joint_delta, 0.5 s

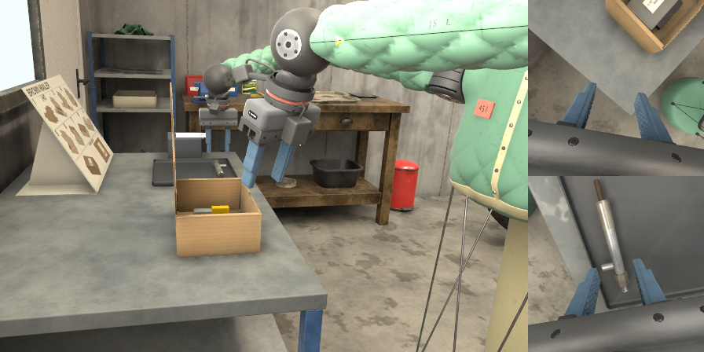R joints 112 68 -120 106 95 -78 -48, 722 -482 933, -1 0 -100, 99 -12 -1, 44. L joints 110 50 -108 104 106 -67 -17, 806 211 1052, 14 -28 -95, -92 -40 -1, 50. Torso joints 626. Base. Camera 1026 854 1248, -31 -91 -28, -95 31 4

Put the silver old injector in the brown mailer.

R467486485498474545530500 L500500500500500500500500 B500500500
